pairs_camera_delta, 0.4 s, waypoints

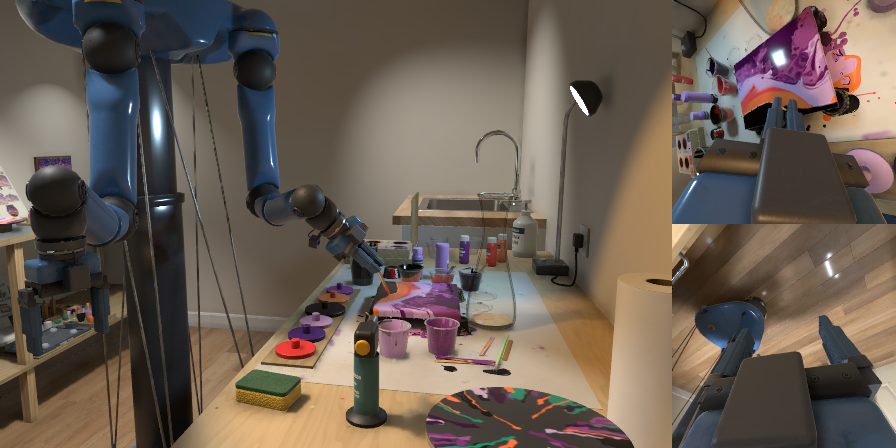R -412 171 827, 1 99 15, -58 13 -80, 94. L 93 98 1261, 70 67 25, -47 70 -54, 9. Base. Camera 426, -1 -99 -15

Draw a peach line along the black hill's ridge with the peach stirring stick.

R: position x=+0 y=+0 z=+1 rotation rx=+0.0 ry=+0.3 rz=+0.2 | L: position x=+0 y=+1 z=-6 rotation rx=-1.1 ry=-2.9 rz=+0.2 grip=-9 | base forward=+0 left=+0 turn_left=+0.0
